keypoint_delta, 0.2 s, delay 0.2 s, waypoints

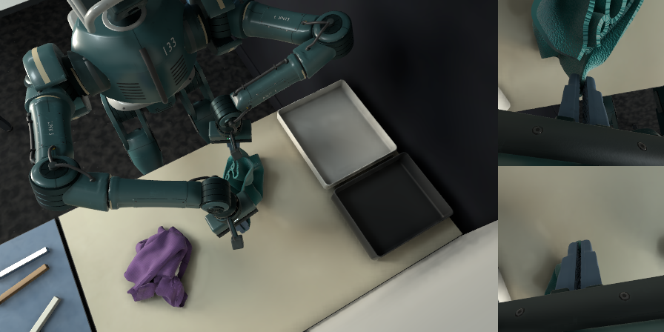R -37 905 225, 24 97 -8, -83 16 -54, 3. L -66 948 475, 4 100 5, -100 4 -1, 6. Base. Camera 1807, -2 92 40, 100 2 0

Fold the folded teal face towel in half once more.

R523459500502499494509498500 L496437504491499498499500508 B500500500
